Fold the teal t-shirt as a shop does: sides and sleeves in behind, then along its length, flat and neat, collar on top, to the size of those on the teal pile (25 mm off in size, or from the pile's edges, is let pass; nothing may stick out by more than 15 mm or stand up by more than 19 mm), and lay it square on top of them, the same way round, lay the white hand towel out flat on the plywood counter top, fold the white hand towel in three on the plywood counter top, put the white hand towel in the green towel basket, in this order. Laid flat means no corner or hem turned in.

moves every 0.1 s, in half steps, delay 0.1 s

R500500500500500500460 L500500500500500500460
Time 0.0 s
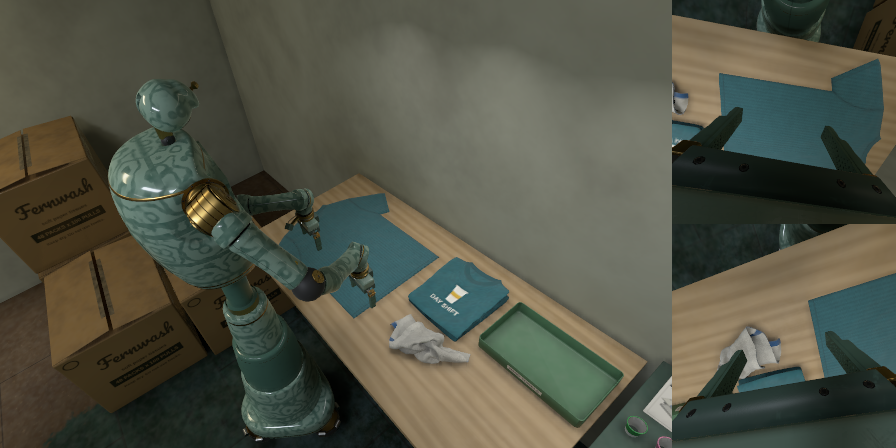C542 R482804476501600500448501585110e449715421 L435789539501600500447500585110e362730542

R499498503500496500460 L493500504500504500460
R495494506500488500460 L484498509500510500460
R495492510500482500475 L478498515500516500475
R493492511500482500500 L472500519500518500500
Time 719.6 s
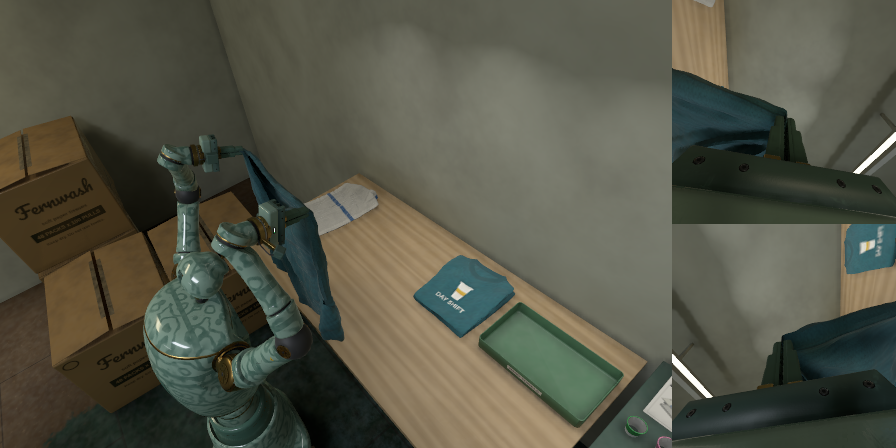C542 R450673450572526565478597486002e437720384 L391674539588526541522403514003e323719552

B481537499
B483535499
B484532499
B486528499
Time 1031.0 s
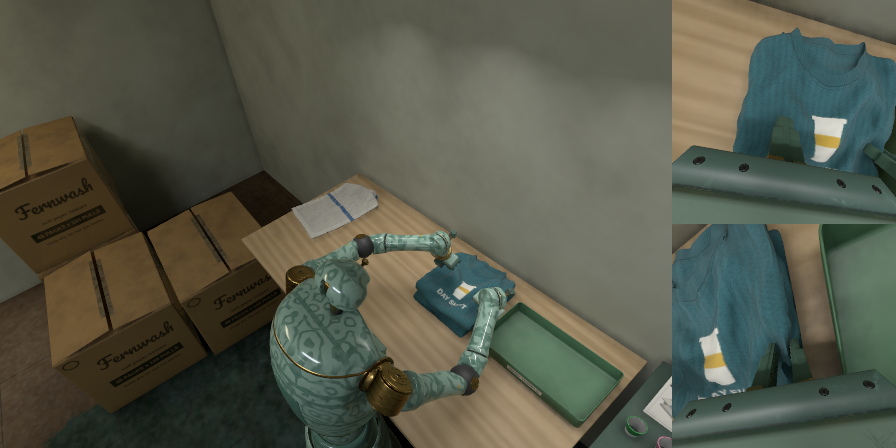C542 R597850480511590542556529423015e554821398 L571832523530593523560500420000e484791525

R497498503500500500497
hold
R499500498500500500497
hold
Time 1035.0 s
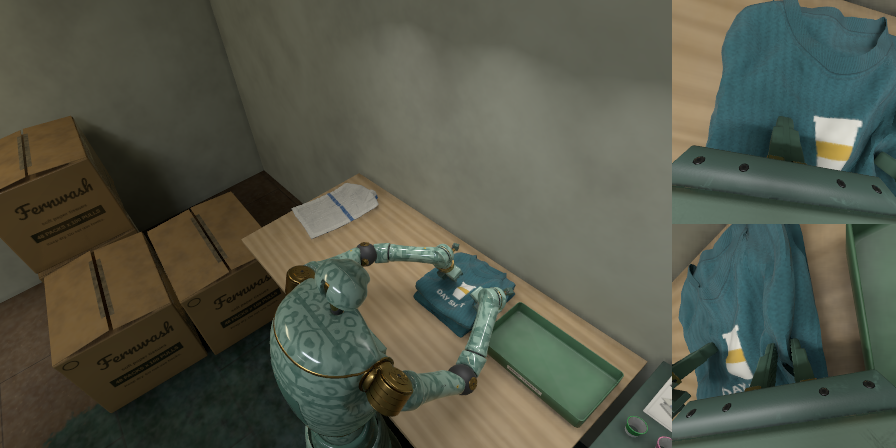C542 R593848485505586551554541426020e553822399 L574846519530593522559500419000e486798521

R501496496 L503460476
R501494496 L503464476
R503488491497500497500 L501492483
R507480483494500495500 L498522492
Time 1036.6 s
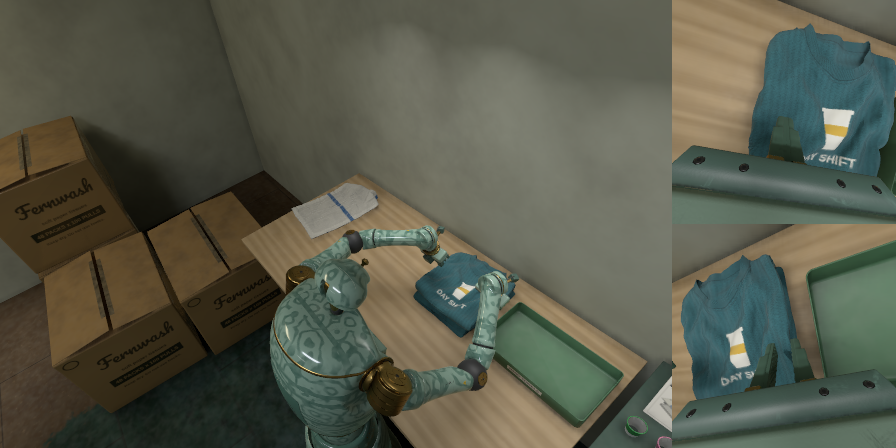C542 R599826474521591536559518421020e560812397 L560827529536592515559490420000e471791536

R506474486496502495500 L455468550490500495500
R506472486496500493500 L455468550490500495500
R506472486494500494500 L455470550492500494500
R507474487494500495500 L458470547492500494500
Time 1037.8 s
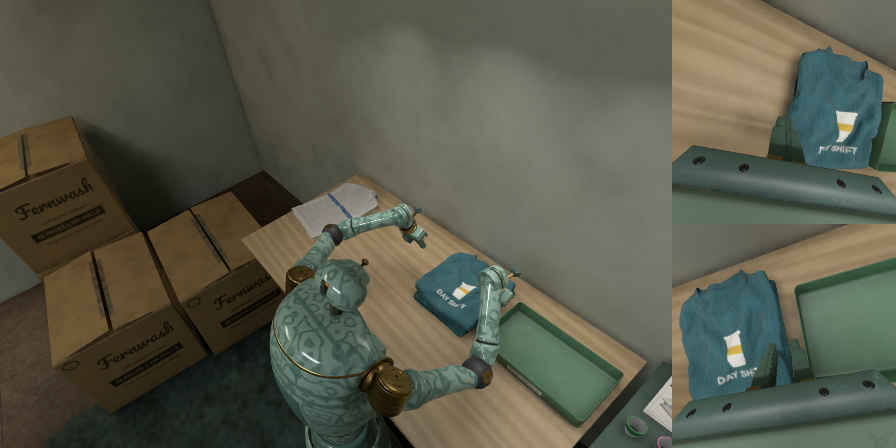C542 R601818471527590533559512420000e562808397 L548821546544590501557473422030e454792545

R490502522504500501500 L519538515479502488500
R489502524505500503500 L521540514477502486500
R487504527507500502500 L524540516474502485500
R488506529507502502500e487510519 L524542516474502483500
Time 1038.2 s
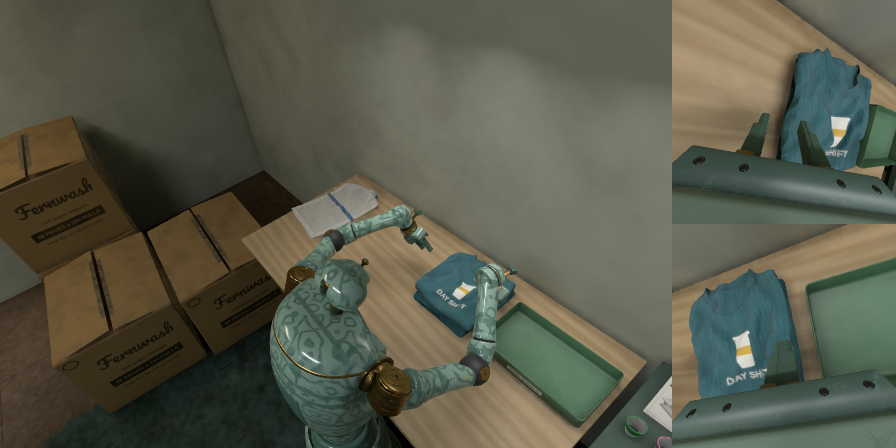C542 R599820477526589537559516421000e561809400 L553830549553584485552454428040e455799542

R487506531507502502500 L521540512472500484500
R485506534507500502500 L518534511472500484500
R483506534507500502500 L517528507474500483500
R484508536509500501500 L517526501481500487500
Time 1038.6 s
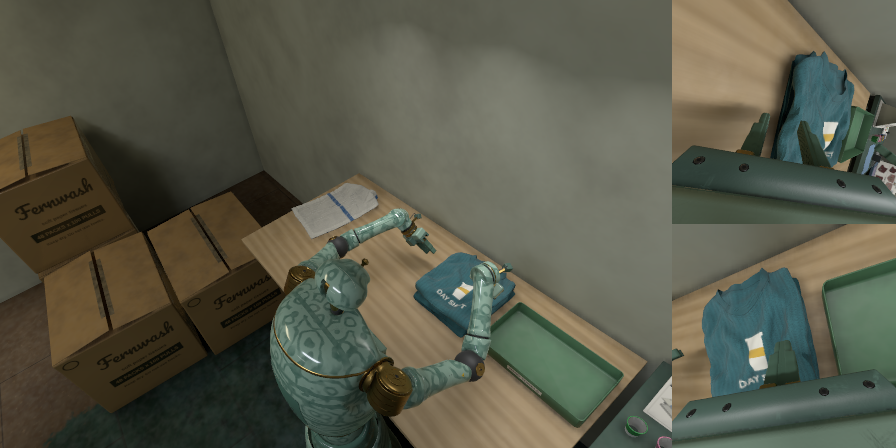C542 R596821484524588541558521421000e558810404 L557838552562571468545434440040e458805539

R485508538509500501500 L517524495489500491500
R485508538509500501500 L520520490492500494500
R483510539509498503500 L522518485492500494500
R483512539508496504500 L521514481494500494500
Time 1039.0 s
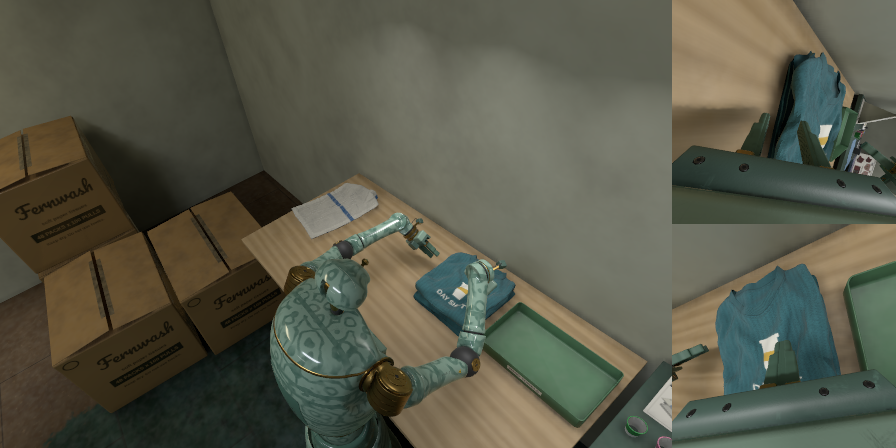C542 R592824493522586547558527423000e556811408 L562843550566565462541427445040e463807535

R483512541507494502500 L520508477494500494500
R483510541509494501500 L517504480494500495500
R485510538509494503500 L515500481
R486512536508494504500 L513498481
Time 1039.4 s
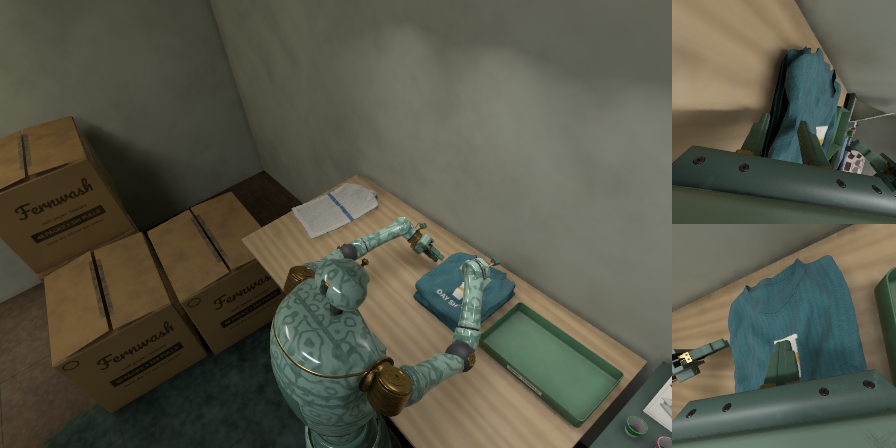C542 R589827502518583552560533427000e553810412 L566845546568561459538423448040e466809532

R486512536507496502500 L511498482
R485510534507496502500 L512500484
R487510531507496502500 L510500484
R488510529507496502500 L510498484
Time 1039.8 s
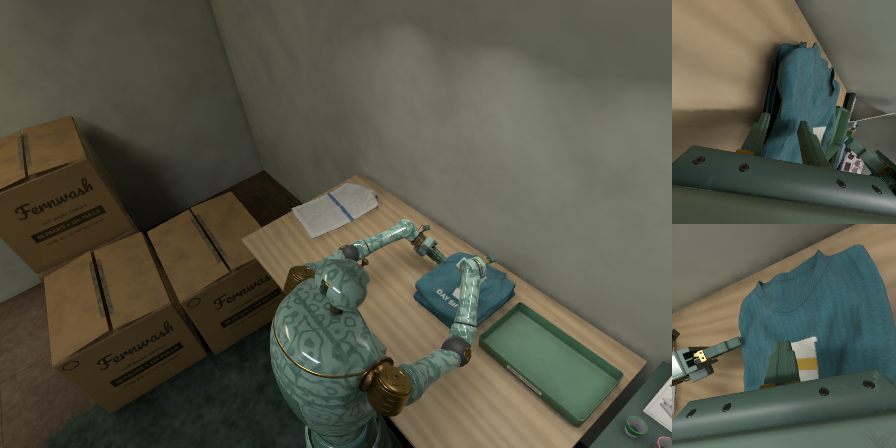C542 R586829510514581557562537431000e551809416 L569845542568561460538424448040e467810531

R489510526505496503500 L509498487
R491508524504496501500 L507498487
R491508519504498501500 L505498488
R495504510
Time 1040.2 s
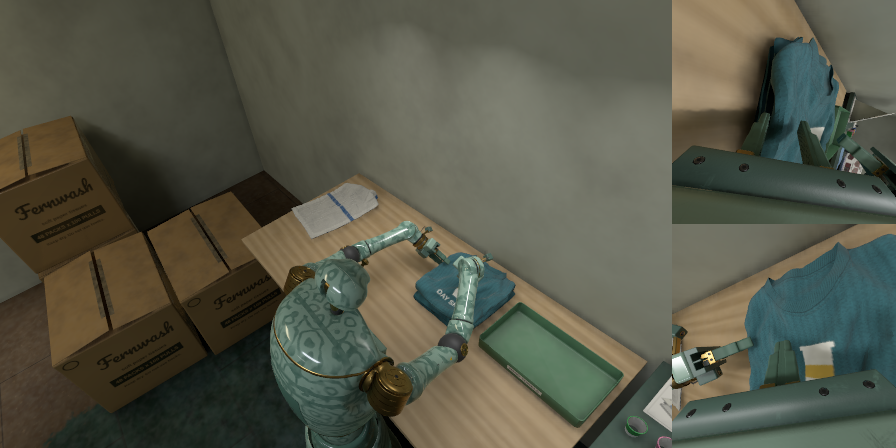C542 R584832516512579560563541434000e549808419 L571845540568561460538424448040e468810530

R499500503
hold
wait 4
L501498497500500500497
hold
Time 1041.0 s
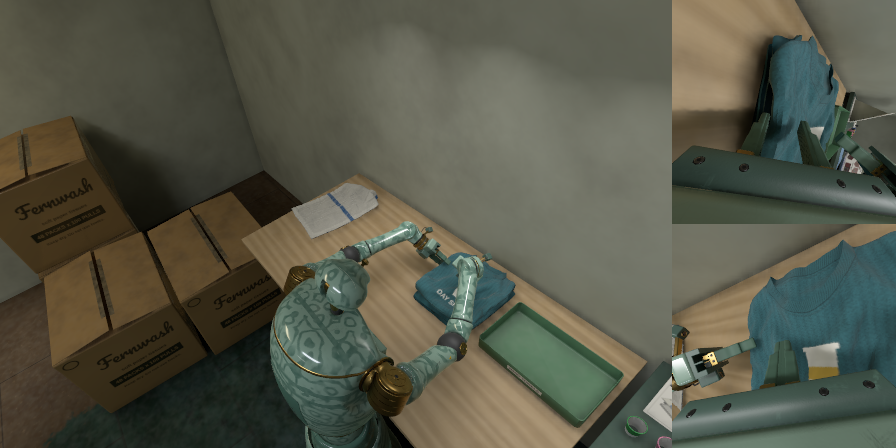C542 R584832516512579560563541434000e549808419 L571845540568561460538424448040e468810530

L503498497499500498497
hold
L499498498500500500497
hold
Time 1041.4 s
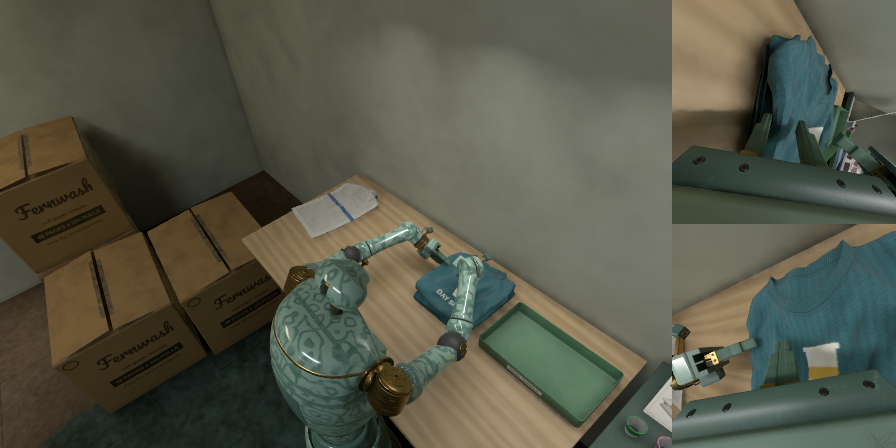C542 R584832516512579560563541434000e549808419 L571845539568561459538423448032e468810530

L499498498500500500497
hold
L500498500500500500497
hold
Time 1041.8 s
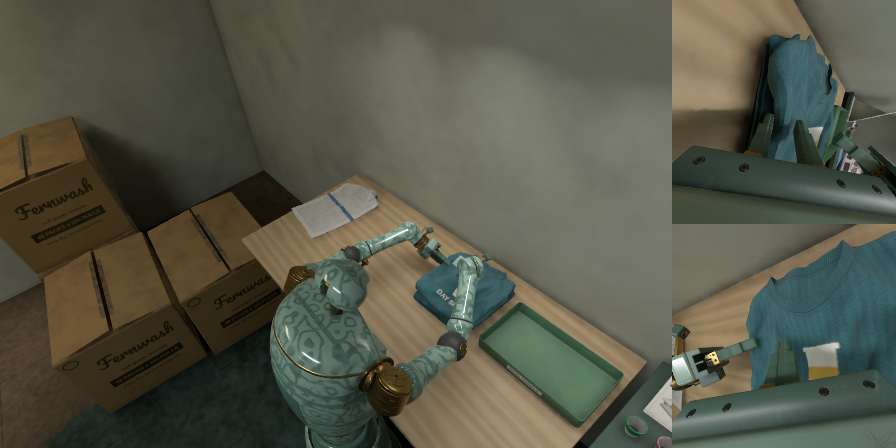C542 R584832516512579560563541434000e549808419 L571845539568561459538423448026e468810530

L499498498500500500497
hold
L498500501500500500497
L498498501
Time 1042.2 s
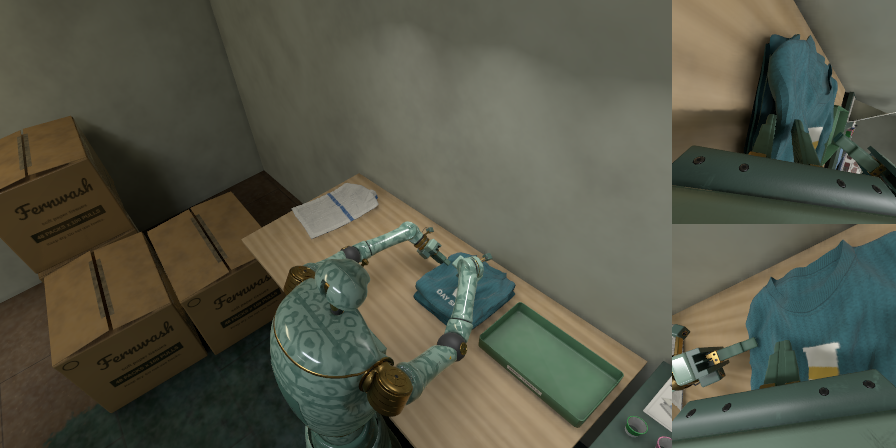C542 R584832516512579560563541434000e549808419 L571845539568561459538423448020e468810530

L499498498500500500497
hold
L499498498500500500497
hold
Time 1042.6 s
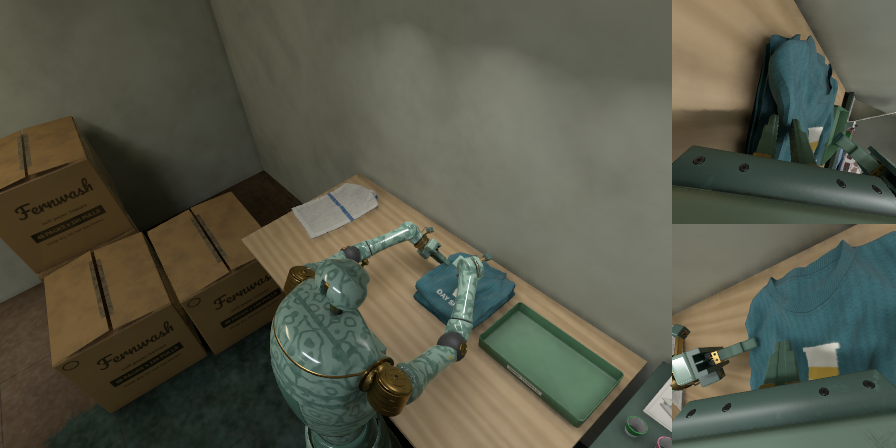C542 R584832516512579560563541434000e549808419 L571845539568561459538423448014e468810530

L498498501500500500497
hold
L500498500500500500497
hold
